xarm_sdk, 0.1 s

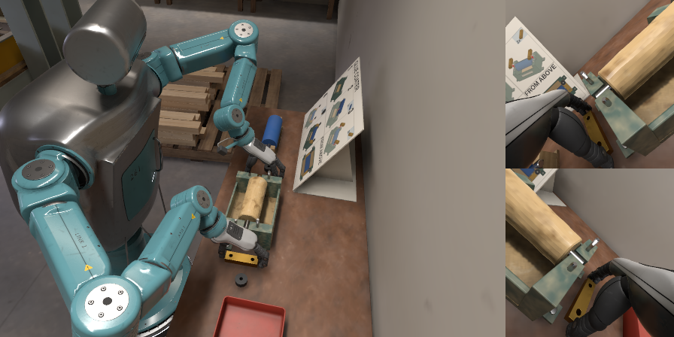R 477 -151 19, 0 0 -100, 100 1 0, 86, tips 15 -2 125, 24 98 127, 7 100 125. L 478 142 21, 0 0 -100, -100 -1 1, 88, tips 15 3 126, 24 -100 126, 6 -100 125. Base. Camera 581 -613 767, -13 72 -68, 98 19 2
right.set_servo_cartesian([477.1, -151.3, 19.1, -179.9, -0.1, 90.6])
right.set_gripper_position(761)
right.move_thumb(15.2, -1.8, 124.6)
right.move_index(23.7, 98.3, 126.6)
right.move_middle(6.7, 100.0, 125.5)
left.set_servo_cartesian([477.6, 142.1, 20.7, 179.7, -0.3, -89.4])
left.set_gripper_position(776)
left.move_thumb(14.8, 2.5, 125.6)
left.move_index(23.7, -100.4, 126.1)
left.move_middle(6.2, -99.9, 125.3)
base.move(0.0, 0.0, 0.0)

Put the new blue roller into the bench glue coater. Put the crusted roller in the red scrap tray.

right.set_servo_cartesian([477.8, -150.5, 44.1, -180.0, -0.1, 90.7])
right.move_thumb(15.3, -2.0, 124.6)
right.move_index(23.7, 98.3, 126.9)
right.move_middle(6.6, 100.6, 125.4)
left.set_servo_cartesian([477.4, 143.5, 46.7, 179.8, -0.2, -89.4])
left.set_gripper_position(803)
left.move_thumb(14.8, 5.5, 124.6)
left.move_index(23.6, -100.2, 126.2)
left.move_middle(6.1, -100.5, 125.2)
